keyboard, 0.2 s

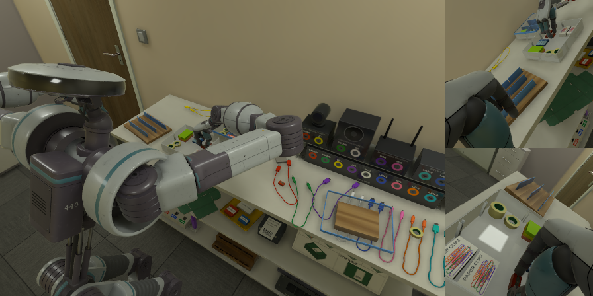R -143 917 1106, -1 100 1, -83 -1 56, 9, tips 21 37 154, 24 78 155, 9 54 87. L -684 781 1159, 0 100 -1, -90 0 -43, 45, tips 21 -13 153, 21 -102 155, 9 -55 93. Base. Camera 943, -3 65 76, 100 5 0

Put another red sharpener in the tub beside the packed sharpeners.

R> a1 r1 x9
